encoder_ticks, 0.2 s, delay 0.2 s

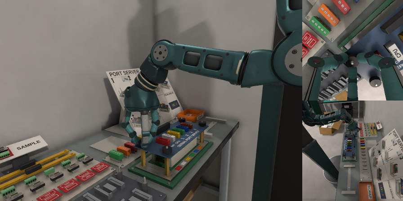R joints 55 -16 116 11 -61 164, 254 -214 91, 1 0 -100, -76 65 -1, 20, tips 0 -19 152, 16 9 152, -15 9 151. Torso joints 813. Base. Camera 415 270 320, -35 -91 -22, -93 37 -3
2670,1871,3366,2168,1351,3914,20,0,-19,152,16,9,152,-15,9,151,813,0,0,2048

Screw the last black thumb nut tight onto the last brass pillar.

2668,1875,3371,2159,1339,3924,24,0,-21,152,17,9,152,-17,11,152,813,0,0,2048
